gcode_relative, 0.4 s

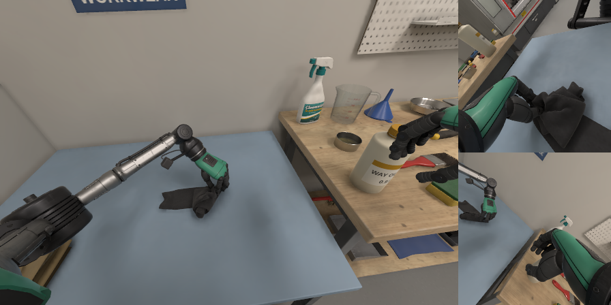R 411 -213 1112, 21 15 -97, 79 55 26, 30, tips 15 24 124, 21 69 125, 4 69 125, -13 70 122, -28 72 109. L 496 167 835, -2 -6 -100, 18 98 -6, 3, tips 16 -34 125, 24 -52 126, 4 -52 126, -13 -47 122, -27 -49 109. Base. Head 14 33. Camera 138 22 1315, 75 20 -63, 24 -97 -3

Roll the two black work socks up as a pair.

T2 G91 G1 X1.0 Y6.8 Z13.5 A-9.0 B1.5 C3.0 S0.0
